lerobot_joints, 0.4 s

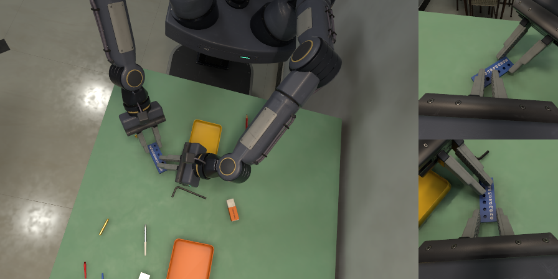R joints 21 37 14 107 22 6 106, 560 -193 818, 53 37 -77, 57 -82 0, 29. L joints -14 75 3 50 36 57 81, 605 -153 825, -8 -79 -61, -100 9 2, 12. Torso joints 444. Camera 795 -132 1655, -32 11 -94, -13 98 16
{"right_j1.pos": 21.3, "right_j2.pos": 37.3, "right_j3.pos": 14.2, "right_j4.pos": 107.1, "right_j5.pos": 22.3, "right_j6.pos": 6.4, "right_j7.pos": 105.8, "right_grip.pos": 26, "left_j1.pos": -14.1, "left_j2.pos": 75.1, "left_j3.pos": 3.5, "left_j4.pos": 49.8, "left_j5.pos": 35.6, "left_j6.pos": 56.9, "left_j7.pos": 80.8, "left_grip.pos": 11, "t1.pos": 443.8}

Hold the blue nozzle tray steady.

{"right_j1.pos": 21.2, "right_j2.pos": 37.3, "right_j3.pos": 14.2, "right_j4.pos": 107.1, "right_j5.pos": 22.3, "right_j6.pos": 6.3, "right_j7.pos": 105.8, "right_grip.pos": 22, "left_j1.pos": -14.1, "left_j2.pos": 74.1, "left_j3.pos": 3.4, "left_j4.pos": 50.5, "left_j5.pos": 35.5, "left_j6.pos": 57.1, "left_j7.pos": 81.0, "left_grip.pos": 14, "t1.pos": 443.7}
